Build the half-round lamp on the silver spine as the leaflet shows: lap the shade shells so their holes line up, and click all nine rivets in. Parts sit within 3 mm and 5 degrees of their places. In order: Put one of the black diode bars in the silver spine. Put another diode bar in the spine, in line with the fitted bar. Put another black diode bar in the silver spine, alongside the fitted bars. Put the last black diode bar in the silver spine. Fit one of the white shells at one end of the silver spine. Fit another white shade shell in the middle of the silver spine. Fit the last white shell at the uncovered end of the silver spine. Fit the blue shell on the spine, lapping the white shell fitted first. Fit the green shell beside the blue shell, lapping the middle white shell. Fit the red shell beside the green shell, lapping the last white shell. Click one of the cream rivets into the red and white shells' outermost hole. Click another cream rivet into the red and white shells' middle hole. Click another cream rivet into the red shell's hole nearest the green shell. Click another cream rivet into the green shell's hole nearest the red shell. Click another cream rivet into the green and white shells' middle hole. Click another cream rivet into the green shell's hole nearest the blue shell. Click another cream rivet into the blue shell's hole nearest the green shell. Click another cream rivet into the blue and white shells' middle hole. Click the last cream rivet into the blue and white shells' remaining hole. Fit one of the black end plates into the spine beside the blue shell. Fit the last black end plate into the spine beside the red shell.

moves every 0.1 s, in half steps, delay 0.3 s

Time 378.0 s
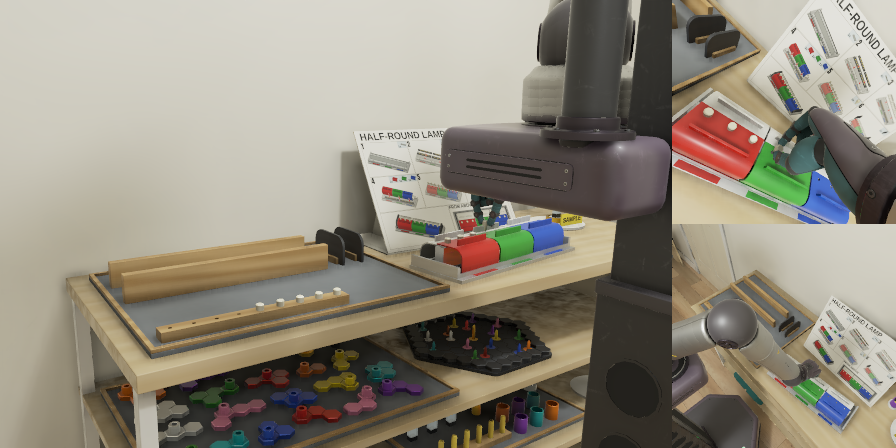C513 R581567571500600500436500577001t515535625i516559626m506544565r490542557l478541552e606434517

hold
R502504498503500504500
R504508497
R504512497503500504500
R502514498
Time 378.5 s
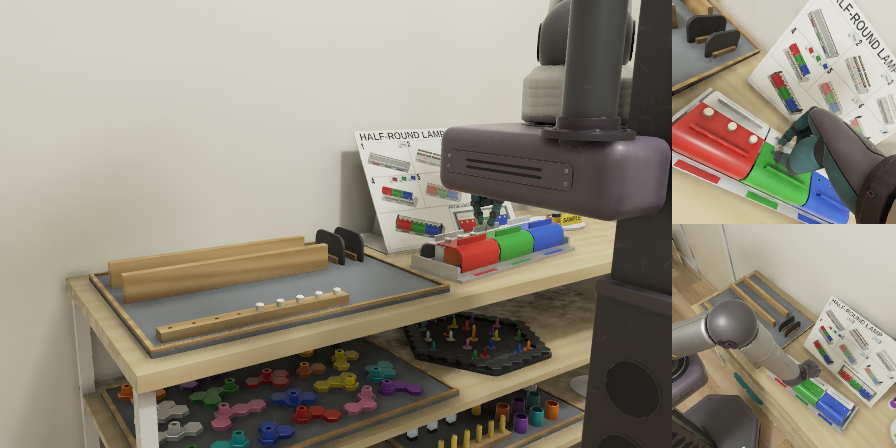C513 R581567571500600500436500577001t515535624i516559626m506544565r490542557l478541552e607435517

R500516498
R500516498
hold
hold
